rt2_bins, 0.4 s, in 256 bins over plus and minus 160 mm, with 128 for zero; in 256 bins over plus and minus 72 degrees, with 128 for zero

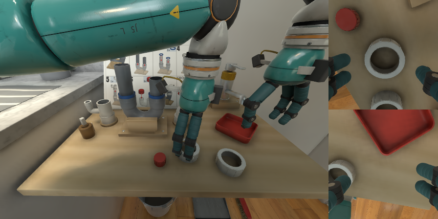R 422 -230 99, 0 0 -100, 26 -97 0, 77, tips 0 -48 145, 12 47 147, -12 47 146. L 403 -58 57, -1 1 -100, 91 -42 -2, 77, tips 0 48 145, 12 -46 146, -12 -47 146. Base. Head 1 31. Camera 198 1 256, 86 1 -51, 1 -100 0

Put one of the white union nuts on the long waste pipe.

0 128 128 128 128 128 128 98 128 128 128 128 128 128 128 128 128 131 127 116 128 128 128 125 128 120 128 128 133 128 128 134 128 128 128 128 128 128
